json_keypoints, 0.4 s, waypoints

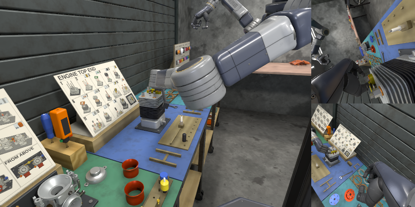R 458 -442 466, -6 17 -98, 94 34 0, 12, tips 17 28 106, 18 66 108, 7 44 74, -10 41 66, -21 39 59. L 570 -53 198, 74 -54 -41, 59 81 0, 10, tips 15 -29 124, 15 -65 126, 7 -43 69, -10 -41 61, -22 -39 56. Base. Camera 231 735 457, 39 -84 -37, -91 -41 -4
{"right": {"points": [465.3, -462.2, 584.1, 442.9, -447.8, 465.9, 473.4, -436.8, 465.9], "thumb": [17.0, 27.5, 106.4], "index": [17.9, 66.2, 108.3], "middle": [6.5, 43.7, 74.2], "ring": [-9.5, 40.7, 65.7], "little": [-21.4, 39.0, 59.3]}, "left": {"points": [481.9, 11.2, 246.7, 579.2, -41.2, 197.5, 561.6, -65.5, 197.6], "thumb": [15.4, -28.9, 124.2], "index": [14.9, -65.1, 125.7], "middle": [6.7, -42.7, 69.2], "ring": [-9.9, -41.0, 61.2], "little": [-21.5, -39.3, 55.5]}, "base": [0.0, 0.0, 0.000]}

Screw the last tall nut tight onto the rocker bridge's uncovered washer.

{"right": {"points": [465.6, -461.2, 584.5, 442.5, -447.7, 466.4, 474.0, -436.6, 466.2], "thumb": [17.6, 26.9, 106.8], "index": [17.1, 67.0, 108.2], "middle": [6.6, 43.7, 74.3], "ring": [-9.5, 40.7, 65.9], "little": [-21.3, 39.0, 59.4]}, "left": {"points": [483.4, 11.5, 252.7, 580.9, -40.4, 203.5, 563.5, -64.6, 203.6], "thumb": [15.3, -29.3, 124.0], "index": [14.3, -64.7, 126.0], "middle": [6.1, -44.0, 74.3], "ring": [-9.9, -41.4, 64.2], "little": [-21.6, -39.5, 59.1]}, "base": [0.6, 0.3, 0.001]}
